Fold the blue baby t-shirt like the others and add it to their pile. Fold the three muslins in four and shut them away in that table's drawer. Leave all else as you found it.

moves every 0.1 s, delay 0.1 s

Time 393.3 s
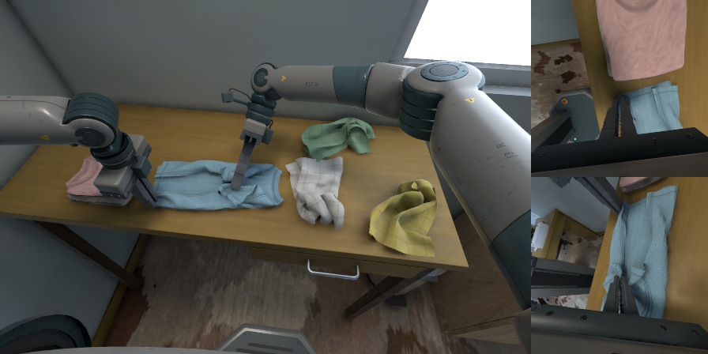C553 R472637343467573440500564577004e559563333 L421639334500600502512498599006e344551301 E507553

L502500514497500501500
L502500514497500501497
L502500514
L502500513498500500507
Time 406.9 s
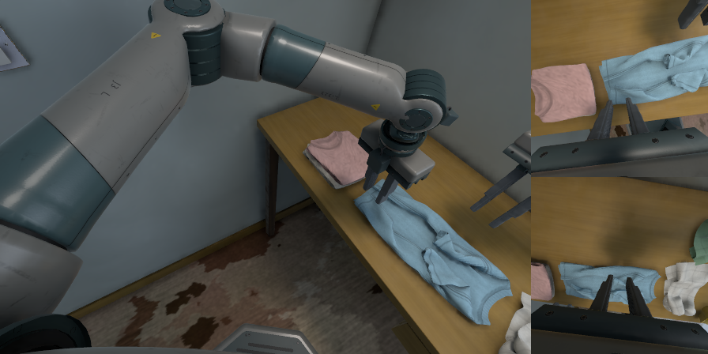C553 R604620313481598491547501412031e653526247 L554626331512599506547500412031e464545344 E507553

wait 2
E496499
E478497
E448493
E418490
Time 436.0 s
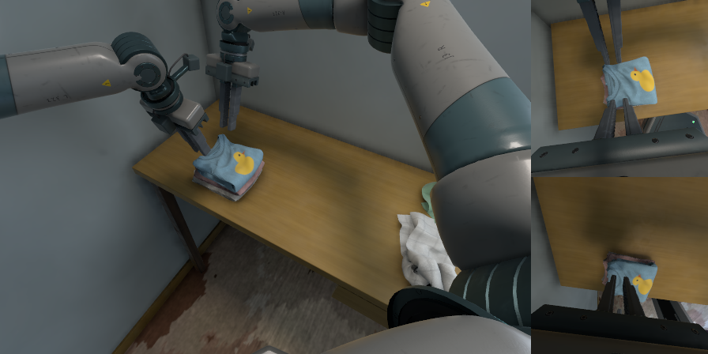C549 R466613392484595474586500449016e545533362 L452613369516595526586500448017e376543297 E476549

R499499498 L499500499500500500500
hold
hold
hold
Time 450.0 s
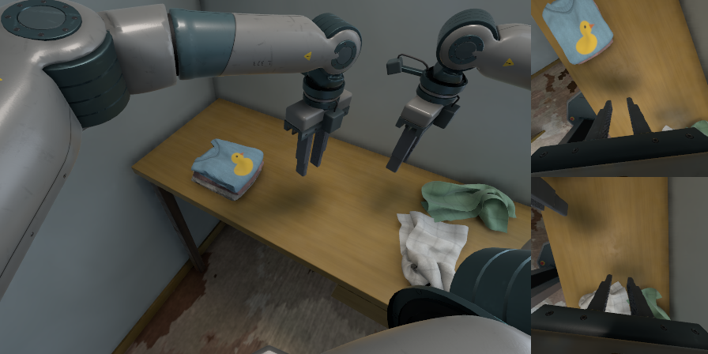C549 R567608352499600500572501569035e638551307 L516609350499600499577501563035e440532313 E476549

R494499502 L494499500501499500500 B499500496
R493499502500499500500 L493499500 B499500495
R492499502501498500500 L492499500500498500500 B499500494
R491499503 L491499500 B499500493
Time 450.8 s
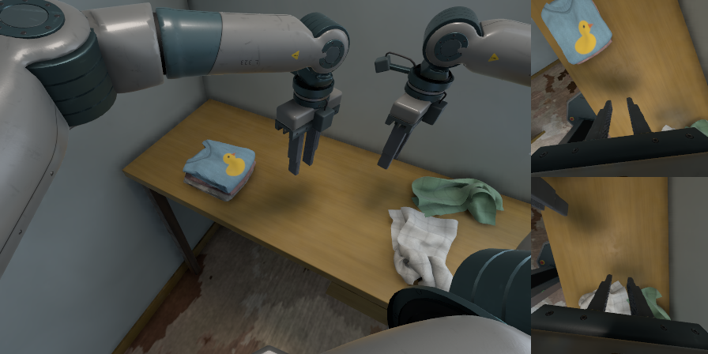C549 R562608355499600500570501572035e635548312 L511609351499600499576501565035e435532314 E476549

R483498506500497500500e489486515 L484498500500497500500 B498500488
R483498507500497500500 L483499501500497500500 B498500487
R482498508501496500500 L483499501500497500500 B498500487
R481499508501496500500 L481499502500496500500 B498499486
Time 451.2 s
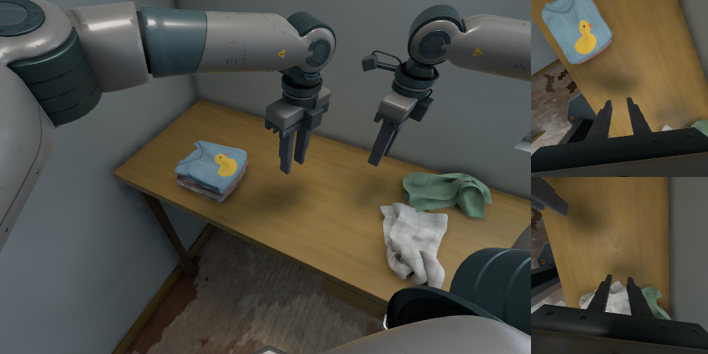C549 R557608358499600500567501574035e632544317 L506609352500600499573501568035e431531313 E476549

R479499509500496500500 L479499502500496500500 B498499485
R478499508500496500500 L479499501500496500500 B498499484
R476499508500496500500 L478499501500496500500 B498500484
R475498508501496500500 L477498501500496500500e483497497 B498500483
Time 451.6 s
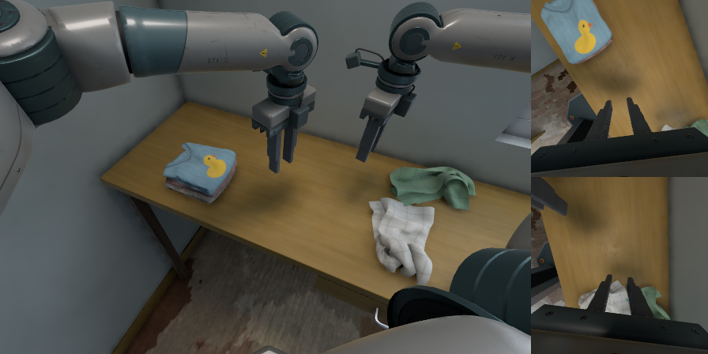C549 R550609361500600500563500577035e626539324 L500610353500600499570501571035e425531313 E476549

R474498509501496500500e479486520 L475498500500496500500 B498500482
R473498509500495501500e477486520 L475499500500495500500 B497499481
R472499509500495501500 L474499500500495500500 B497499481
R471499509500495501500 L474499500500495500500 B497499480
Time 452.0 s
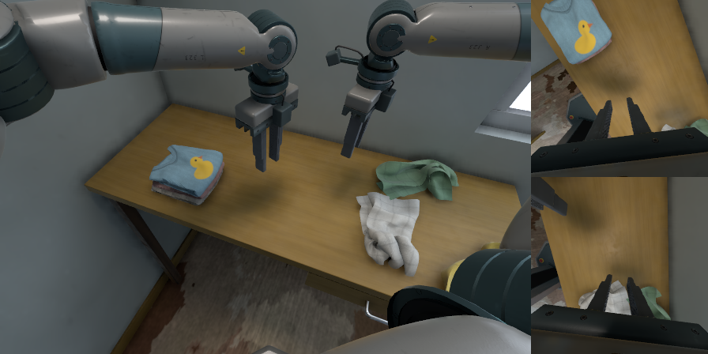C549 R542608364500600500559500580035e620534331 L492609354500600499566501575035e419529312 E476549

R470499508500495500500 L472499500500495500500 B497500479
R468499508500494500500 L471499499500494500500 B497500479
R467499508501494500500 L470499498500494500500 B498499479
R467499508501494500500 L470499498500494500500 B497499478
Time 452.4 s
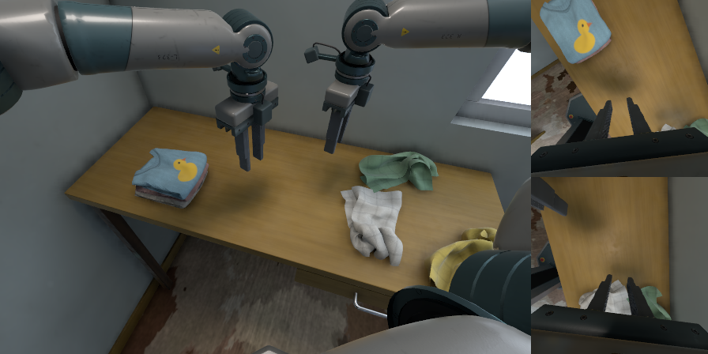C549 R532608368500600499554501584035e610530338 L482609354500600499562501579035e410529310 E476549

R467499508501494501500e469490519 L470499498500494500500 B497500477
R466498507500494501500 L469499497500494500500 B497500477
R465498506500494500500 L468498496500494500500 B497499477
R463499506500494500500 L468499496500494500500 B497499477
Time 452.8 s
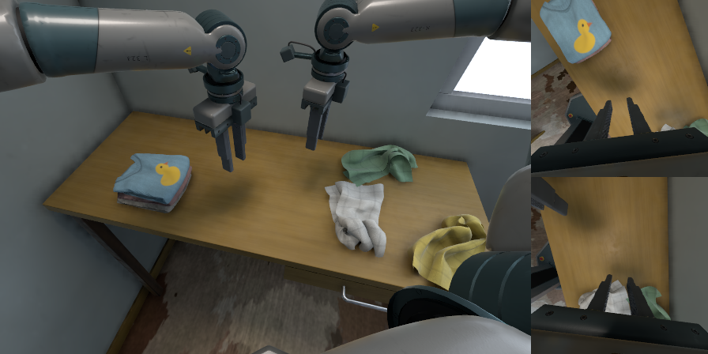C549 R520608371499600500548500588035e600527344 L472609354500600499556501583035e402529307 E476549

R464499506500494500500 L468499496500494501500 B497499476
R463499505501494501500 L467499495500494501500 B497499476
R463499504501494501500 L467499494500494500500 B496499476
R462499503501494501500e462496514 L467499493500494500500 B496500475
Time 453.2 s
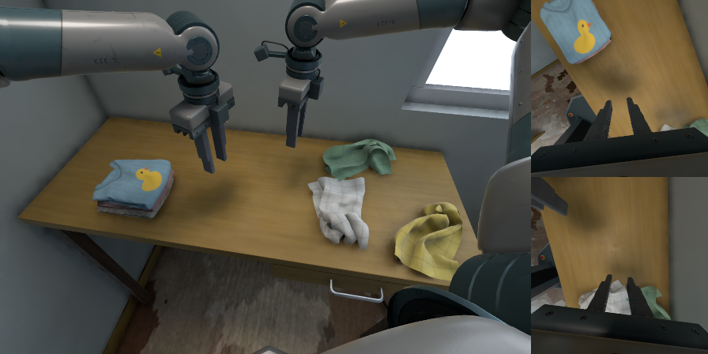C549 R508609373500600499542501591035e589525350 L462609353500600499549501587035e393528304 E476549

R461498502500494500500e461495513 L467499492500493500500e475498487 B497500475
R461499502500493500500e461496512 L467499491500493500500e476497486 B497499475
R461499502500493500500 L466499492500493500500 B497499475
R462499501500493500500 L467499491500494500500 B497499475
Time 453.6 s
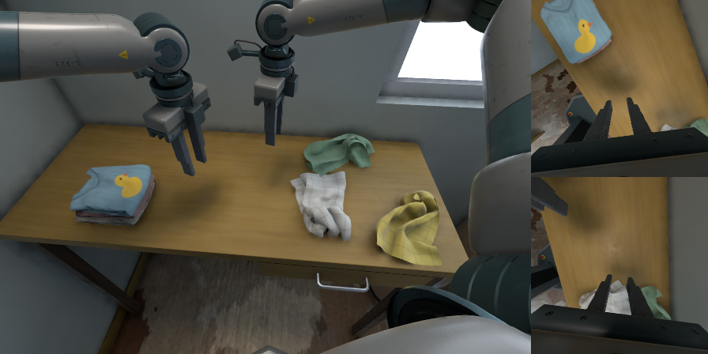C549 R495608375500600500535501594035e577523355 L451609351500600499542501591035e384527299 E476549

R461498499501494501500 L467499490500494500500 B497499475
R461499499501494501500 L467499489500494500500 B496499476
R461499498500494500500 L468499488500494500500 B496500476
R461499497500494500500 L468499488500494500500 B497500476
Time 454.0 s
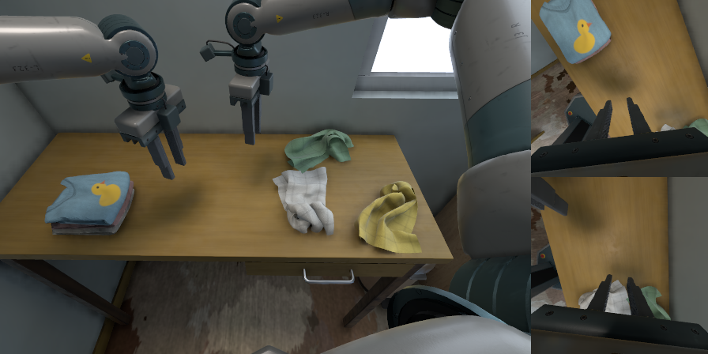C549 R482608376499600500527500596035e564523358 L439609348500600499536500593035e375527293 E476549

R461498497500493500500 L469499488500493500500 B497499475
R462500497501494500500 L469500488499493500500 B497499476
R464500496501494501500e463500502 L471499487499494501500 B497500476
R464499495501494501500 L471499486500494501500 B497500476
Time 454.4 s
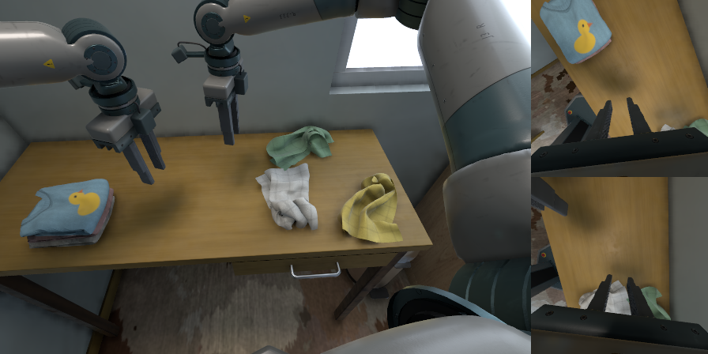C549 R469608375500600499520501598035e552523360 L429609344501600499528500596035e367527287 E476549

R464498494500494501500 L471499485500494500500e481498481 B496499477
R465498494500494500500 L472499485500494500500 B497499478
R466499493500494500500 L473498486500494500500 B497499478
R467499494500494500500 L474499487500494500500 B497499478
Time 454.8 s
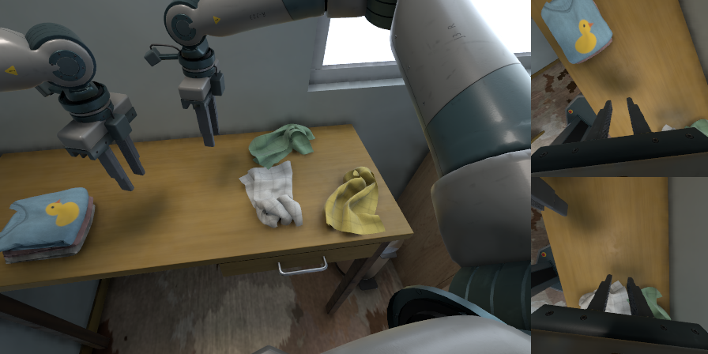C549 R457608374500600500513501599035e540523360 L419609340500600499521501598035e360526280 E476549

R468500493500494500500 L474500486500494500500 B497499478
R469499492501494501500 L475499485500495500500 B497500479
R470499492501495501500 L476499485500495500500 B497500480
R470499491500495501500 L477499485500495500500 B497500480
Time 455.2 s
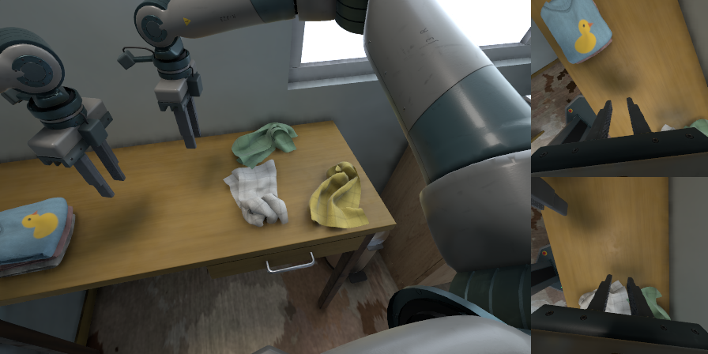C549 R446608372500600499506501600035e529525359 L410609335500600499515500599035e354526273 E476549

R471499492500495500500 L478499485500495500500 B498499481
R473500492500495500500 L480499486499495501500 B498499482
R474499492500495500500 L480499487499495501500e490500485 B498499482
R476499491500496500500 L482499487500495500500e490499484 B497500482
